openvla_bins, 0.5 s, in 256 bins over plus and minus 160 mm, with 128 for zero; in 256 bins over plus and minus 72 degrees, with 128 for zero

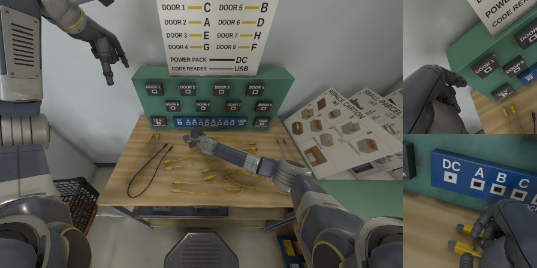R -66 41 787, -47 43 77, 6 -85 52, 12, tips 17 28 107, 17 66 108, 6 43 74, -10 40 66, -21 39 60. L -251 -190 408, 0 67 74, -1 74 -67, 72, tips 15 12 123, 15 -106 124, 6 -44 74, -10 -41 67, -21 -39 60. Base. Head 0 48. Camera 646, 0 -67 -74

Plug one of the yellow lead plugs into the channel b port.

127 135 150 129 130 128 31 128 128 128 128 128 128 128 128 128 128 128 128 128 128 128 128 128 128 128 128 128 191 128 128 128 128 128 128 128 128 128 128 128 128 128 128 128 128 128 128 128 128
